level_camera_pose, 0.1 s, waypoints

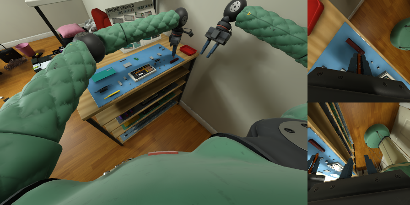R 303 348 572, -40 86 -31, 62 0 -79, 34. L 145 427 709, 1 100 0, -37 0 -93, 12. Base. Camera 505, 0 83 55, 100 0 0
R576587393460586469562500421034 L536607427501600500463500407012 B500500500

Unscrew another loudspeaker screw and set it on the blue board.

L536607427500600500463500407000 B500501500
